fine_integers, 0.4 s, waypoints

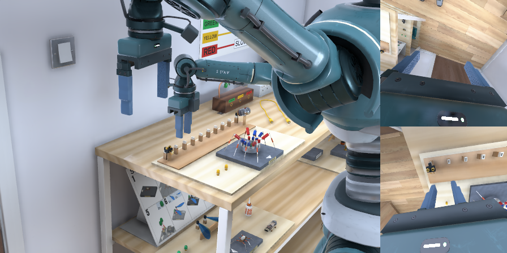R 535 -183 112, -1 0 -100, -4 -100 0, 36. L 371 265 372, 0 0 -100, 0 100 0, 110. Base. Camera -93 944 647, 44 -82 -37, -87 -49 3
53541,-18315,11202,31394,-581,-145,3569,37060,26488,37213,-23,31404,23,11000,0,0,0

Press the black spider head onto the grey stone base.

56503,-15671,9335,31406,-2172,-44,3569,37049,26480,37206,-29,31409,7,11000,32,36,6
